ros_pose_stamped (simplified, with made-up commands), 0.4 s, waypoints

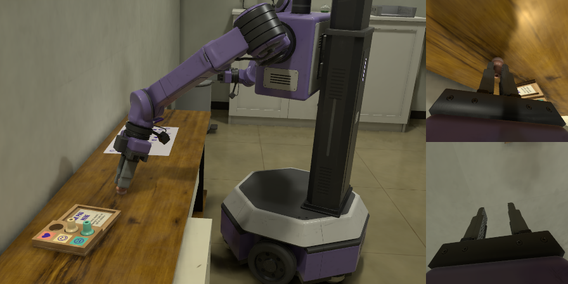R 533 -257 144, 89 45 0, -45 89 0, 44. L 298 615 32, 18 29 -94, -85 52 0, 15. Base. Camera -344 1401 502, 42 -84 -34, -89 -45 3
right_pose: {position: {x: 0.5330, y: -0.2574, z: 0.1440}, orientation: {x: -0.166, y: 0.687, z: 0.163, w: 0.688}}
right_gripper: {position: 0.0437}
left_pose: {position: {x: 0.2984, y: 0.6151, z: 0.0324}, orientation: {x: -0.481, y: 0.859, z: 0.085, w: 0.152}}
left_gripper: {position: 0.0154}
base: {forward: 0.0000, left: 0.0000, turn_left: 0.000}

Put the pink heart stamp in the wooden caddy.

right_pose: {position: {x: 0.5333, y: -0.2567, z: 0.1443}, orientation: {x: -0.166, y: 0.688, z: 0.162, w: 0.688}}
left_pose: {position: {x: 0.2983, y: 0.6212, z: 0.0450}, orientation: {x: -0.484, y: 0.858, z: 0.085, w: 0.150}}
left_gripper: {position: 0.0002}
base: {forward: 0.0000, left: 0.0000, turn_left: -0.001}
